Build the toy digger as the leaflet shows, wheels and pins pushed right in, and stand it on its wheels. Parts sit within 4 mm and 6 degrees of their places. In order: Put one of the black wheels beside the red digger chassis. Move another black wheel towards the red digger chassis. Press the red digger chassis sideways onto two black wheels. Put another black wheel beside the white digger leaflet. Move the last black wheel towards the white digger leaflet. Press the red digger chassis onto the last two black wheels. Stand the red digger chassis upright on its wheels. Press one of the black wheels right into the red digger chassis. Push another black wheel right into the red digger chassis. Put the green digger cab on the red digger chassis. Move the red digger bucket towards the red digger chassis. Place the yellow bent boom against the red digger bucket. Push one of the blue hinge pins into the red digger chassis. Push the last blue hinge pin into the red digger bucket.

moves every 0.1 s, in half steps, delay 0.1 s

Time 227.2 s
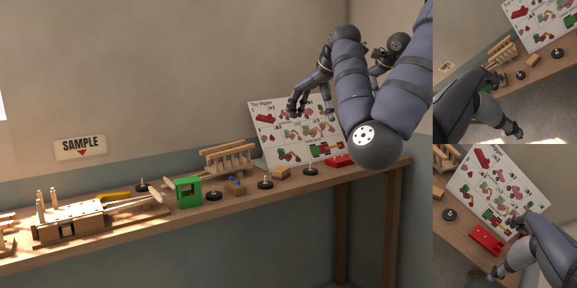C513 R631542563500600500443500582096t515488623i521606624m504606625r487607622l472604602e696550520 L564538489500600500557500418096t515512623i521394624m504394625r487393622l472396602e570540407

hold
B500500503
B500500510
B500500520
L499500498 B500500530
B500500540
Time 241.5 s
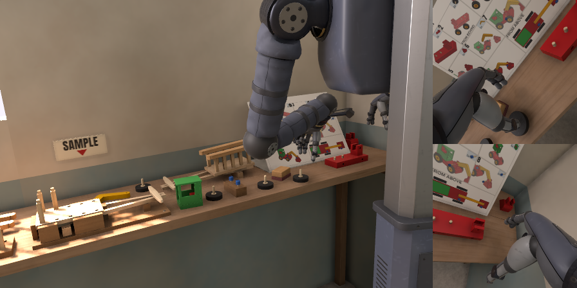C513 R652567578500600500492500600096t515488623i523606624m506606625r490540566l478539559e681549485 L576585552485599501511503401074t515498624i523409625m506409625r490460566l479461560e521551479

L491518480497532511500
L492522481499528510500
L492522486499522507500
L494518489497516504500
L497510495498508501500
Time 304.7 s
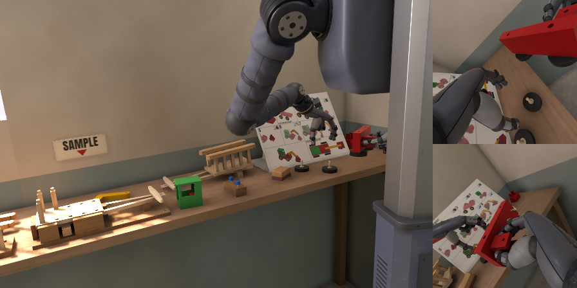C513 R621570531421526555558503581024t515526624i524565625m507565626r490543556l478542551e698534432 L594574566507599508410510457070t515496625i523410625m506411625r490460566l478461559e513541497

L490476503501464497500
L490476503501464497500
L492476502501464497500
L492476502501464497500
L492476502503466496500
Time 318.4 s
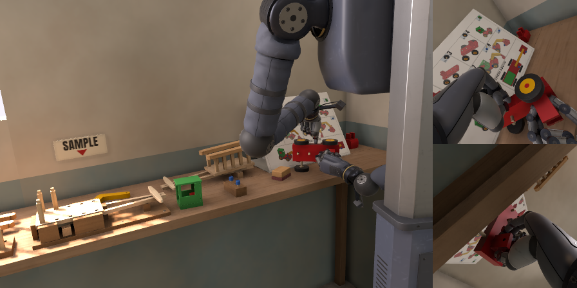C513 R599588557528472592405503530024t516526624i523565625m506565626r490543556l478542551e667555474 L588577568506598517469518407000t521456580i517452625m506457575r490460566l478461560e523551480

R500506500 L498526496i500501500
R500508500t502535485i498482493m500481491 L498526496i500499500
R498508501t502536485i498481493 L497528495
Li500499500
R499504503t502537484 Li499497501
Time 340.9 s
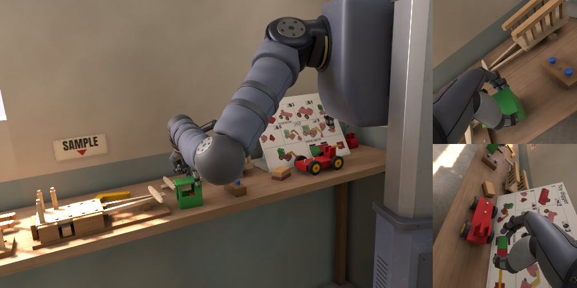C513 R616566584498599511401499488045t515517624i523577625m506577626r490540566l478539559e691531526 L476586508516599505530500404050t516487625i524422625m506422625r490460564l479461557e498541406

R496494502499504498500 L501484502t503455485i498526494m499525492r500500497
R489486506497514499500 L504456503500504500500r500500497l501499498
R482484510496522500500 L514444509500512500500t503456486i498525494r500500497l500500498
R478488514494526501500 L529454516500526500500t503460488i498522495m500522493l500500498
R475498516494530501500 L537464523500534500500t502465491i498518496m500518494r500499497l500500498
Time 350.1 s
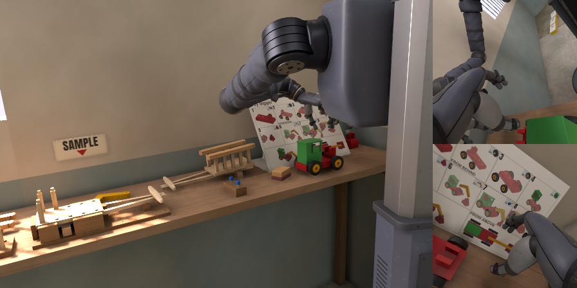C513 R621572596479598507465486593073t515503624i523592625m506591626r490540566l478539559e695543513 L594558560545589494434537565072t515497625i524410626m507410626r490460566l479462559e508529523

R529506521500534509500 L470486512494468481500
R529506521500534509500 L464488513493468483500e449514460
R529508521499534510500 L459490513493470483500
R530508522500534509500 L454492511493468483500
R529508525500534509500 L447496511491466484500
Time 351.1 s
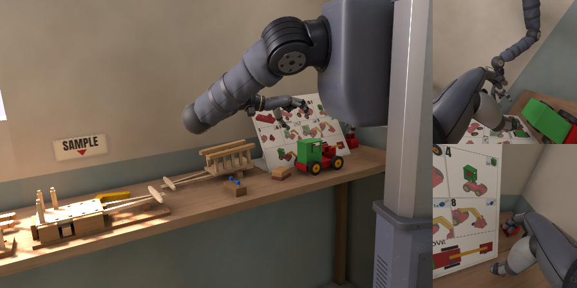C513 R637576610470593523531487594074t515503624i523592625m506591626r490540566l478539559e688551509 L566555566564574519423563510072t515497625i524410626m507410626r490460566l479462559e481535494

R528512530500534509500 L424512494492466493500
R529512532500534509500 L418514487492466493500
R527512533500534509500 L415516482491466496500e454476420
R527516538499534510500 L413518479491464496500e457466421
R527518542499534512500 L412518477489464497500e469474421
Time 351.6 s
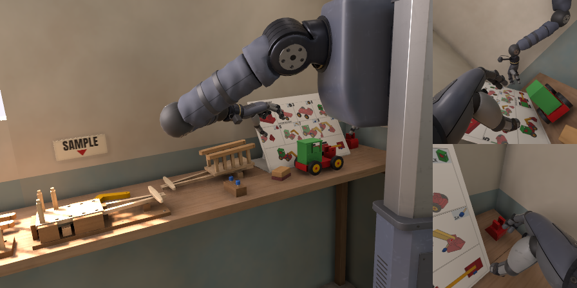C513 R645580620470590532561492579074t515503624i523592625m506591626r490540566l478539559e679554512 L543559563559573534429567480072t515497625i524410626m507410626r490460566l479462559e469531472

R526520547501534511500 L413518474490464499500e481488415
R525524550500534509500 L413516470490466499500e489494413
R524522548499532507500 L413514461491466500500e489480413
R519520544501528506500 L416514454489466501500e487462414
R515514533501520506500 L421514452490468503500e496470418
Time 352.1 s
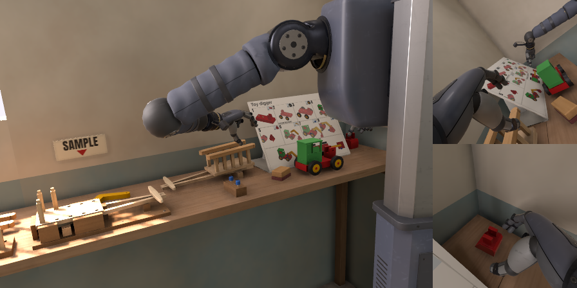C513 R652586633473587541582498557074t515503624i523592625m506591626r490540566l478539559e668550521 L518563554547576545441564451072t515497625i524410626m507410626r490460566l479462559e464525448

R512510523500514504500 L424512452492470502500e512490416
R508506514501510502500 L424512452492470502500e525508416
L424512452490470503500e526504422
L437510459492476502500
L455508472495482503500
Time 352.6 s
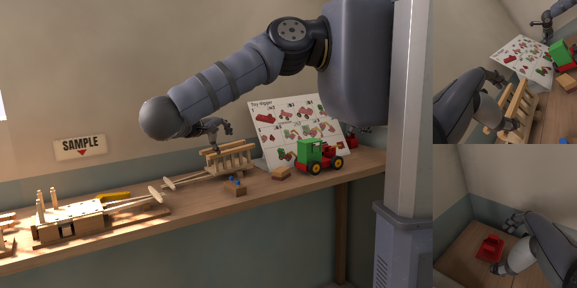C513 R653587637474586543586500551074t515502624i523592625m506591626r490540566l478539559e664548524 L497566542532581549456559432072t515497625i524410626m507410626r490460566l479462559e469524427

L474506485496490502500e511502478
Le507506492
hold
hold
R497512504
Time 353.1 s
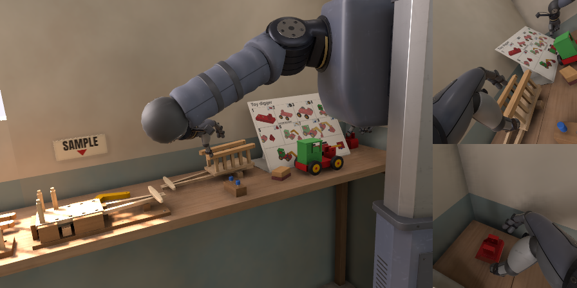C513 R653587637474587543586500551074t515503624i523592625m506591626r490540566l478539559e665548524 L494567540529582549458557430072t515497625i524410626m507410626r490460566l479462559e471524424

R494526510
R489536517
R487542518
R490536515
R492522511
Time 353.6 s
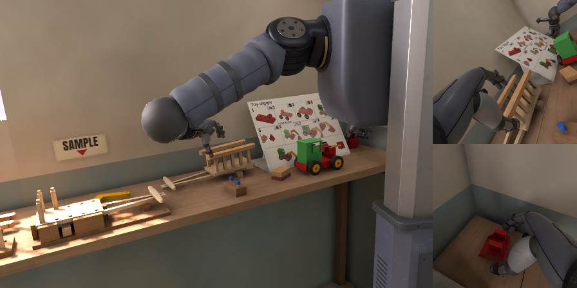C513 R651597641474587543586500551074t515503624i523592625m506591626r490540566l478539559e658544528 L494567540529582549458557430072t515497625i524410626m507410626r490460566l479462559e471524424

R497510506
hold
hold
hold
Rt500508500i500492500m500492500
Rt500512500i500488500m500488500
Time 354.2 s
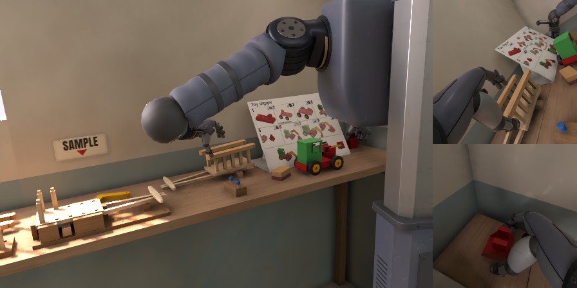C513 R650598641474587543586500551070t515504624i523589625m506589626r490540566l478539559e657543529 L494567540529582549458557430072t515497625i524410626m507410626r490460566l479462559e471524424

Rt500512500i500488500m500488500
Rt500504500i500498500m500498499
Rt501518497i499492499m500492498r500500498l501500498
Rt503534491i499484497m499484495r500500497
Rt504542485i498478495m499478493r500500497l501501497
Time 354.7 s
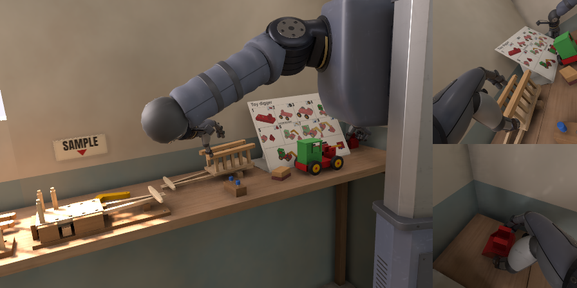C513 R650598641474587543586500551046t515517624i523579625m506579625r490540564l479539558e657543529 L494567540529582549458557430072t515497625i524410626m507410626r490460566l479462559e471524424

Rt503538488m499479494r500500497
R501484497t503536489i499478496r500500497l501500498
R500458496t502530492i499482497m500483496r500500497l500500498
R499436482500504500500t501523494i500487498m500487497r500500497l500500498
R500424459500510500500t500517497i500491499m500491498l500500498e532528471
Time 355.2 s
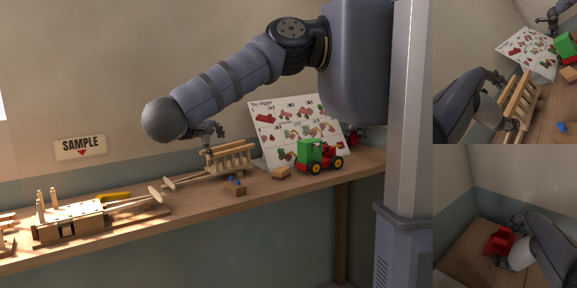C513 R650590640475587544587500550046t515517624i523578625m506578625r490540560l479540554e660546527 L494567540529582549458557430072t515497625i524410626m507410626r490460566l479462559e471524424

R499430435500516500500t500512498i500493499m500493499r500501497l500501498e532536462
R498448417500522500500t500509499i500495500m500495499l500501498e521540455
R497470406500526500500t500507499i500497500m500496499e511542449
R499488401498528501500t501509499i499496500m500495499r499502499l500501499e505544447
R498506399498528501500t501515498i499493499m500493499e501542443
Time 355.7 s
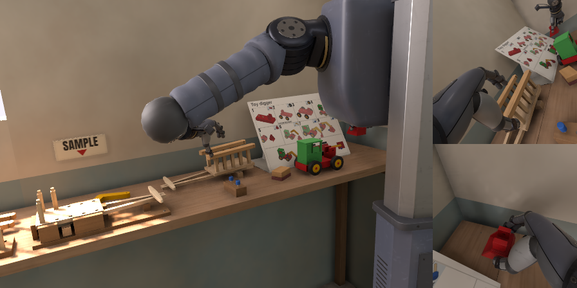C513 R650578617485586548595500531048t515515624i524578625m506578625r490541557l478541552e665557514 L494567540529582549458557430072t515497625i524410626m507410626r490460566l479462559e471524424

R497522402500526500500t502521497i499490499m500490498e497540440
R498538412500524500500t502522496i499489498m499489497e495536441
R498554426497520499500t501521496
R497556445497516499500t501519497i499491499m500490498
R498546462500510500500t501517497m500491498
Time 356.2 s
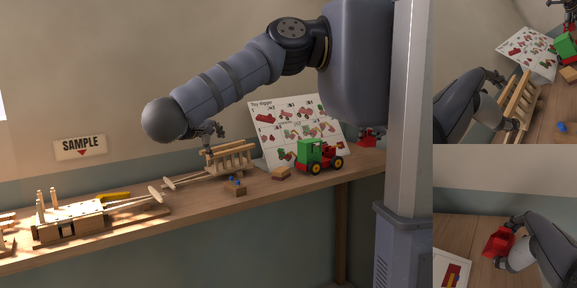C513 R650588595495587550599500511047t515516624i523578625m506578625r490543556l478541551e664566499 L494567540529582549458557430072t515497625i524410626m507410626r490460566l479462559e471524424

R500528479500506500500i500492499
R500512491t501516497m500492498r500501499
Rt501515498
Ri499493499
hold
R500504500
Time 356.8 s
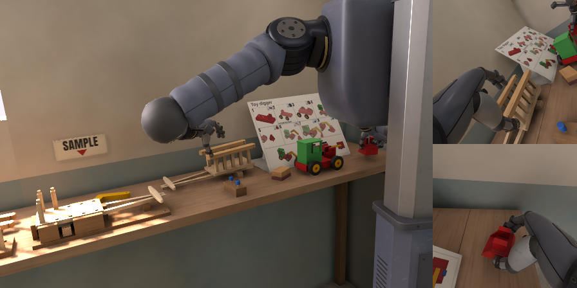C513 R650592593496587550600500508047t515515624i524578625m507578625r490543556l478542551e663567497 L494567540529582549458557430072t515497625i524410626m507410626r490460566l479462559e471524424

R500512500t502517497i499492499
R500520500
R501524502e507498501
R501524502e515494508
R500516500e515494508
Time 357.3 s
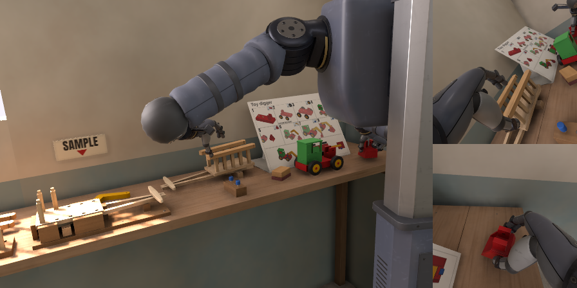C513 R650597593496587550600500508047t515516624i523578625m507578625r490543556l478542551e665567497 L494567540529582549458557430072t515497625i524410626m507410626r490460566l479462559e471524424

R500510500e510496506
hold
hold
Rt501518497m499491498
hold
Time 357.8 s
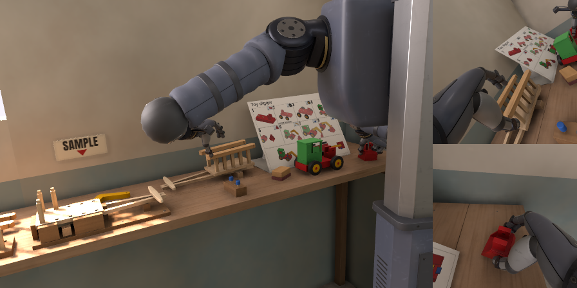C513 R650598593496587550600500508047t515516624i523578625m506578625r490543556l478542551e666566497 L494567540529582549458557430072t515497625i524410626m507410626r490460566l479462559e471524424

Rt500509499i500496499m500495499
Rt501500500i500500501m501500500
Rt500499500i500502500m500502500
Rt500498500i500503500m500503500
Rt500497500i500504500m500504500
Rt500492500i500507500m500507500r500499502l500499502
Rt500489500i500510500m500510500r500496503l500499504
Rr500499505l500499503
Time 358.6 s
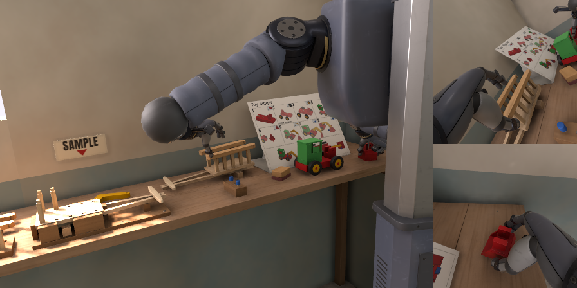C513 R650599593496587550600500508062t516508624i523585626m507585625r490542557l478541552e666566497 L494567540529582549458557430072t515497625i524410626m507410626r490460566l479462559e471524424

Rr500499503l501499505
Rt499499500r500500502
R501486493r500501504l501499503
R502462478r500501504l500500502
R503448464497498499500r500500502
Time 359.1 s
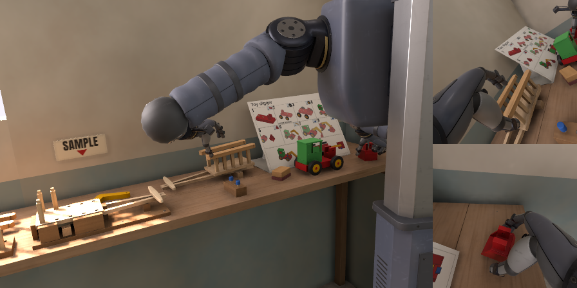C513 R650596592496587550600500508074t515502624i524591626m507591625r490541563l479539558e667567496 L494567540529582549458557430072t515497625i524410626m507410626r490460566l479462559e471524424

R504444457490490499500r500499501
R502460462482482496500r500499501
R502486474477478494500e530492504
R500504479475476495500r500500501
R500508484475474495500
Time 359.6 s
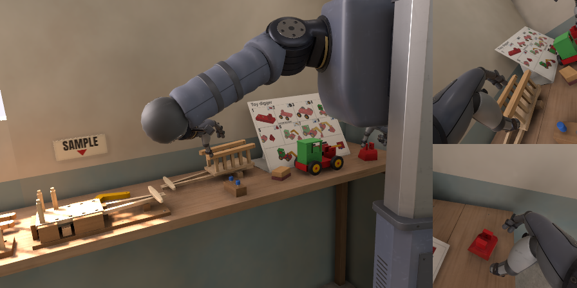C513 R650587582492593536598499522074t515502624i524591626m507591625r490540565l478539559e674565495 L494567540529582549458557430072t515497625i524410626m507410626r490460566l479462559e471524424

R498508483475474495500
R499506482475474495500
R499508482475474495500
R499508485476474497500
R499508485477472499500
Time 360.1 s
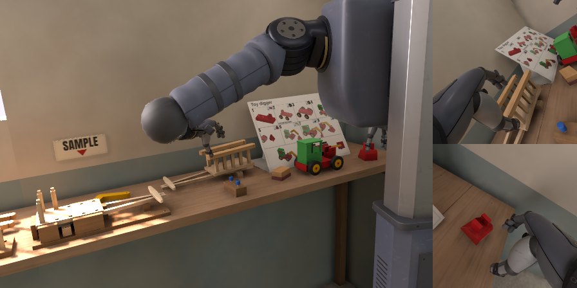C513 R650589576491599511589503545074t515502624i524591626m507591625r490540566l478540559e678563497 L494567540529582549458557430072t515497625i524410626m507410626r490460566l479462559e471524424

R500506487478472498500
R501506490478472498500
R500506491479470500500
R500506491480470502500e522484511
R500506491479470502500
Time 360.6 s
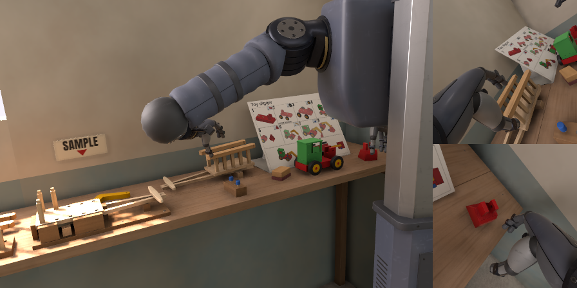C513 R650591572492599488573514566074t515502624i524591626m507591625r490540566l478540559e683560499 L494567540529582549458557430072t515497625i524410626m507410626r490460566l479462559e471524424

R501506493480470502500
R501506493480470502500
R500504491480470502500
R501502493483470502500
R502502495484468504500
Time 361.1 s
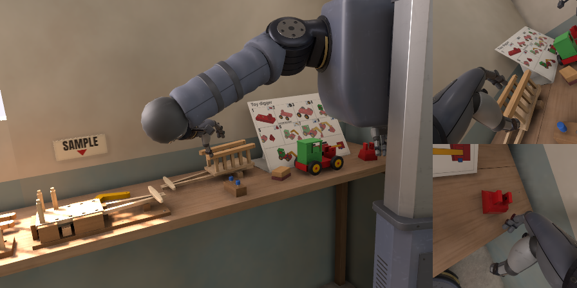C513 R650593569497594467552529581074t515502624i524591626m507591625r490540566l478540559e687557502 L494567540529582549458557430072t515497625i524410626m507410626r490460566l479462559e471524424

R502500495485468506500
R503500496486468508500
R501498497488468507500
R501498497488466507500
R503500496485466506500
